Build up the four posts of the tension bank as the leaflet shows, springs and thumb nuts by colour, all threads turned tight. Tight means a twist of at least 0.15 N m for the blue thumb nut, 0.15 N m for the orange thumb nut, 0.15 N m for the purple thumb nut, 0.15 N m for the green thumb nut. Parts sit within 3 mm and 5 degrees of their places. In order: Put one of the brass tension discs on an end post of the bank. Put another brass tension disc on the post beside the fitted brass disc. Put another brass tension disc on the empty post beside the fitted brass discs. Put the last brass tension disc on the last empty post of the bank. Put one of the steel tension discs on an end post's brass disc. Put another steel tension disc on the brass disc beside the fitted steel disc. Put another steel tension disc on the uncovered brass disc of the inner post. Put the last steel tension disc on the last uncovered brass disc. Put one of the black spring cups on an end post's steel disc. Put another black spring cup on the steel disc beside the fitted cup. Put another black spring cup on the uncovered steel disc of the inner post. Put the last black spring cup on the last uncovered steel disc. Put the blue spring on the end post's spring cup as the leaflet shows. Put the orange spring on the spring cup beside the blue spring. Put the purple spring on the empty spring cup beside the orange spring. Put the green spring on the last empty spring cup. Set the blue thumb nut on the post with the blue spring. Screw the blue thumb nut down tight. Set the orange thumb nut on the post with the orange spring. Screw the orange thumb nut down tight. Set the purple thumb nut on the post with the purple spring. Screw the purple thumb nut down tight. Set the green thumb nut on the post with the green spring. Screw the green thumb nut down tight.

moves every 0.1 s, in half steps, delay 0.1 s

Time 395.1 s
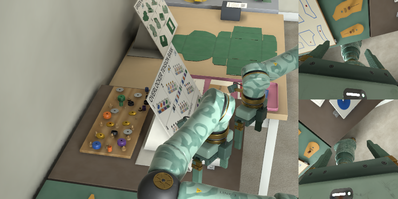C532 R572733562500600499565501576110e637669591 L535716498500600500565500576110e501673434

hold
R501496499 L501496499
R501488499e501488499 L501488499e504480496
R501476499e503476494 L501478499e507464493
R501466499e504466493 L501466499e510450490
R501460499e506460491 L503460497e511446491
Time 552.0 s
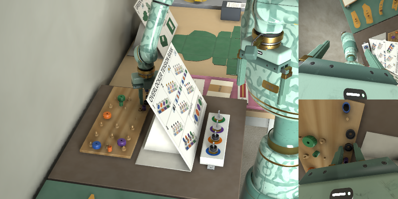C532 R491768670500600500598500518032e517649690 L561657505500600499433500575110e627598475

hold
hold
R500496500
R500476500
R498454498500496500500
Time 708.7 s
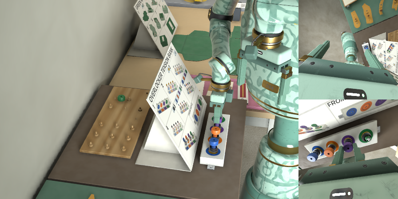C532 R555754618500600500530500595030e562683688 L561657506500600499433500575110e627598475

hold
R500498496498448500510
R500498496498398500508
R498500498500376500500
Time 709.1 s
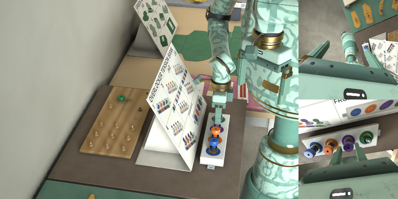C532 R555754618500600500507500600039e560682688 L562657506500600499433500575110e627598475

R500500500500376500500e419486487
R500500502500376500500
R502500502500376500500
R502500500500376500500
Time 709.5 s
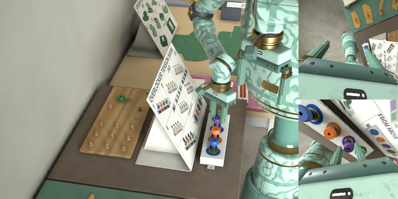C532 R555754618499600500419500559038e540679685 L561657506500600499433500575110e627598475

R500498500500376500500
R500498500502376498500
R500500500502376498500
R500500500500376500500
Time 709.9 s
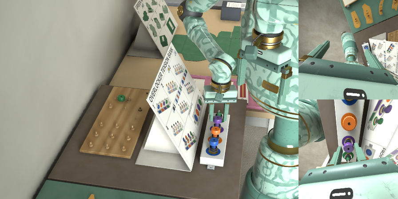C532 R555754617500600500401500485038e533677683 L561657506500600499433500575110e627598475

R500500502500376500500
R502498500500376500500
R500500500500376500500
R500500500500376500500
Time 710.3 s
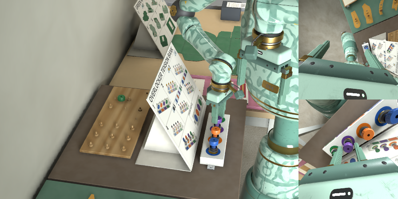C532 R556754618500600500450500413038e525675679 L561657506500600499433500575110e627598475

R500500502500376500500
R500498502500376500500
R500498502500376500500
R502500500500376498500
